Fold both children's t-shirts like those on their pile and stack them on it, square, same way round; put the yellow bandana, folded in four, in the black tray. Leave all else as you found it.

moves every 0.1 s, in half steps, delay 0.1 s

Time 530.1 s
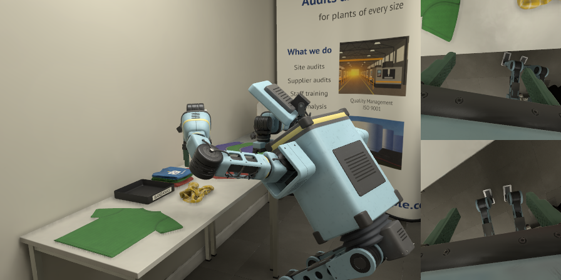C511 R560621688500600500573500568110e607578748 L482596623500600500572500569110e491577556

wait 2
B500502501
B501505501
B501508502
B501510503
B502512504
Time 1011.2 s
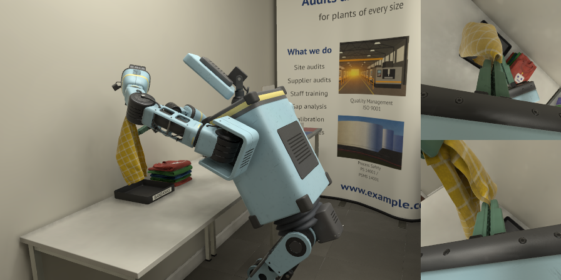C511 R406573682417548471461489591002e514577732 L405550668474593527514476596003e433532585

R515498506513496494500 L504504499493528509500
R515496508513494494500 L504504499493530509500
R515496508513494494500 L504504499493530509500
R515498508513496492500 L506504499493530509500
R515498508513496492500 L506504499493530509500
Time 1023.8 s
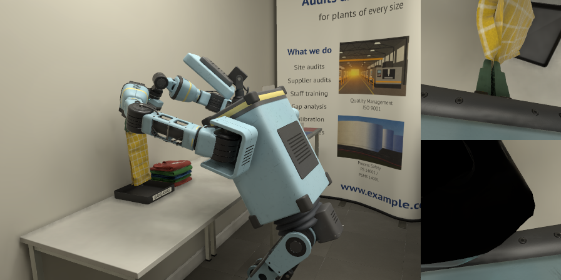C511 R412559705453588511424454545002e506543719 L397565680467587536576547456003e431541590

hold
hold
hold
hold
hold
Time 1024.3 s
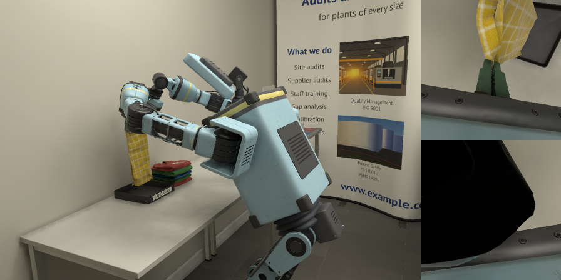C511 R412559705453588511424454545002e506543719 L397565680467587536576547456003e431541590

hold
hold
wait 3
B500503500
B499507500
B499513500
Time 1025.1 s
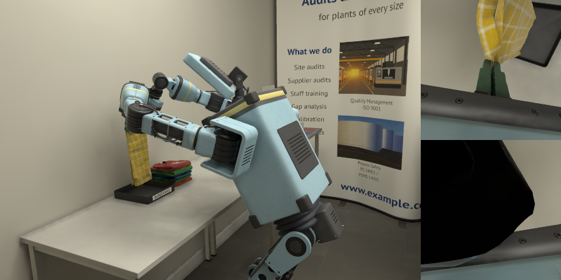C511 R412559705453588511424454545002e505543718 L397565680467587536576547455003e431541589

B500517500
B500521500
B500525500
B500529500
B499532500
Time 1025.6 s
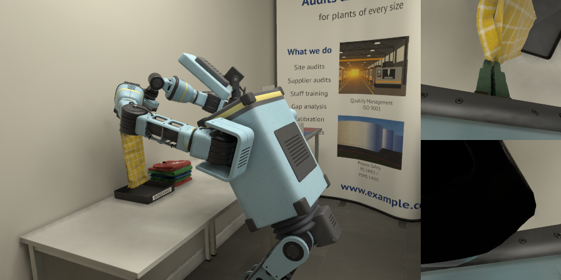C511 R407559696453588511424454545002e499543708 L391565671467587536576547455003e425541578

B499534500
B499536500
B500537499
B500537499
B499538500
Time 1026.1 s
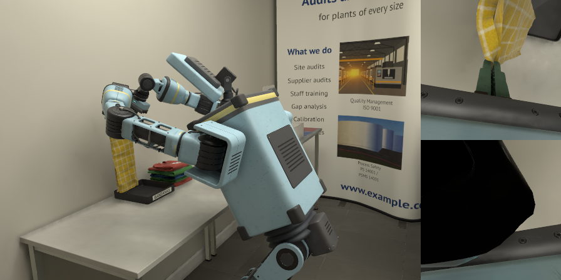C511 R398559679453588511424454545002e490543691 L382565654467587536576547455003e415541562

B499537500
B499536500
B500534500
B500533500
B499530500
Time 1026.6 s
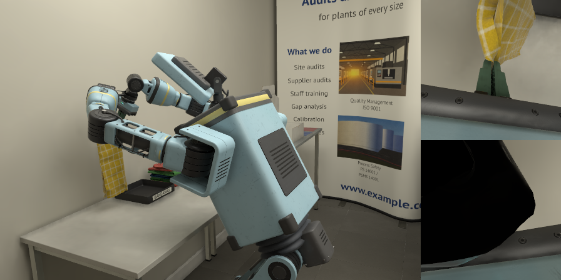C511 R388559662453588511424453545002e480543674 L372565637467587536576547455003e406541545

B499526500
B500522500
B500518500
B500514500
B500510500
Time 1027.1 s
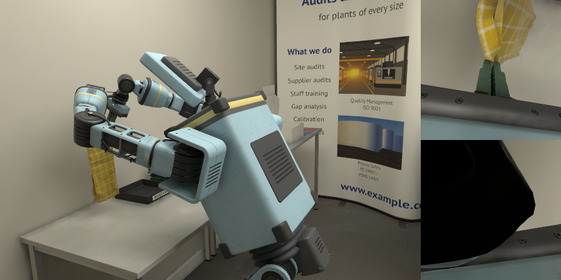C511 R382559651453588511424454545002e475543665 L366565626467587536576547455003e400541535

hold
hold
hold
hold
hold
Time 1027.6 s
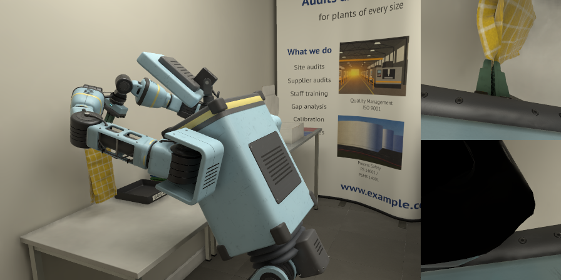C511 R381559650453588511424454545002e474543664 L365565625467587536576547455003e400541534

L500500498
R500500500
hold
hold
hold
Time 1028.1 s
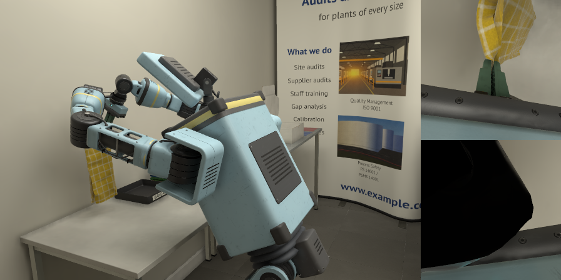C511 R381559650453588511424454545002e474543664 L365565625467587536576547455003e400541534

hold
hold
hold
hold
hold
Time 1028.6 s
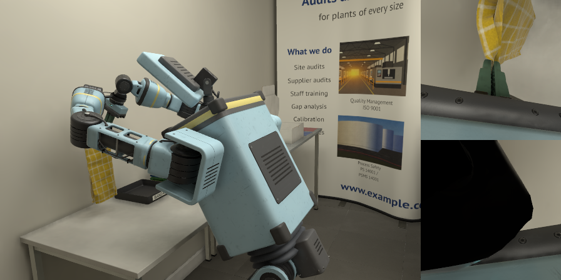C511 R381559650453588511424454545002e474543663 L365565625467587536576547455003e400541534

R496506503 L496506503
R491512506 L491512506
R487520508 L489520506
R487522510 L489524506
R487526508 L489526506
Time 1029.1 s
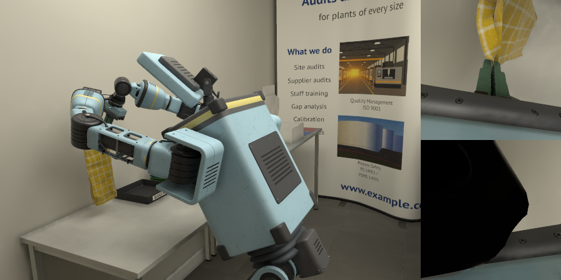C511 R379563651453588511424454545002e473545663 L363569626467587536576547455003e400543535

R489530508 L489528506
R493536505 L493534505
R496536503 L496536503
R509538494 L505536495500500498500
R524538486500500498500 L516538489
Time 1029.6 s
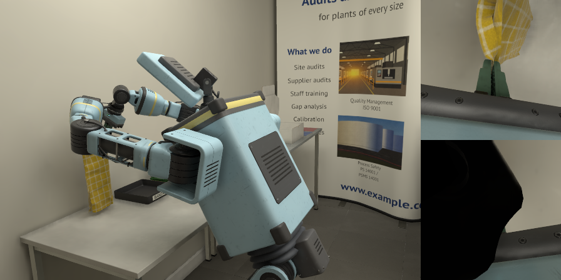C511 R377572652453588511424453545002e473550665 L362578627467588536576547455003e398548535

R539540479497500496500 L531538481497500496500
R546540474497500494500 L541538475e487506470
R546542472497500494500e525520530 L541538475497500494500
R544542475497500494500 L539538475495500493500
R543538475 L537536478495500493500
